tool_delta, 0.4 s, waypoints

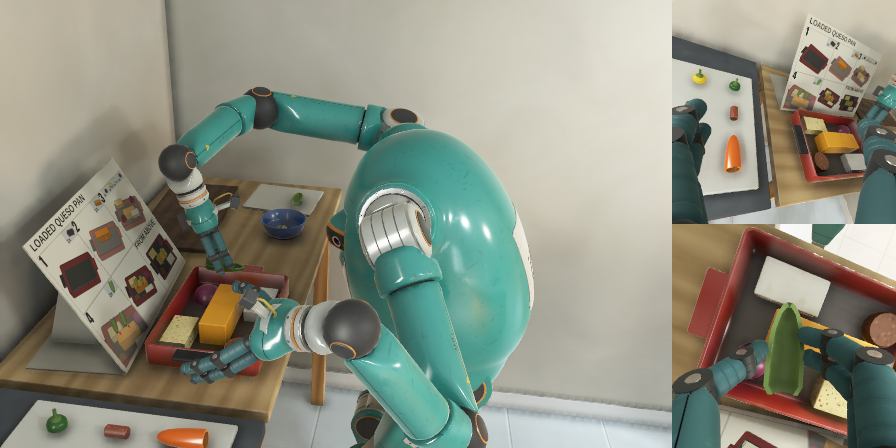R -210 702 1206, 34 94 2, 27 -7 -96, 25, tips 0 -21 145, 12 20 146, -12 22 146. L -149 570 788, -79 37 48, 32 -41 85, 126, tips 0 75 145, 12 -74 147, -12 -74 147. Base. Camera 824, 2 45 89, 100 -3 0

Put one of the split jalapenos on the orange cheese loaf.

R470574504493498518485t500505499i500498500m500494498 L500500500500500500500t500500500 B500500500
